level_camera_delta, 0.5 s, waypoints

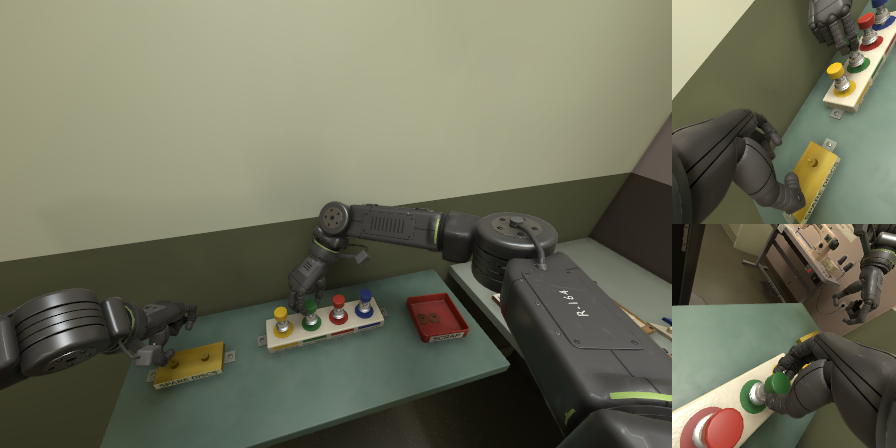R -57 474 377, 0 100 0, -76 0 -64, 21, tips 13 21 105, 20 55 106, 5 55 105, -8 33 53, -18 33 48. L -272 437 269, 0 100 0, -14 0 -99, 24, tips 13 -14 91, 14 -65 92, 5 -37 62, -8 -34 55, -18 -32 50. Base. Camera 1322, 0 56 83, 100 0 0

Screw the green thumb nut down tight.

R500500500501584499485t501514496i499492498m500495498r500500496l501501497 L500500500500500500501t500500500i500500500m500500500r500500500l500500499 B500500500
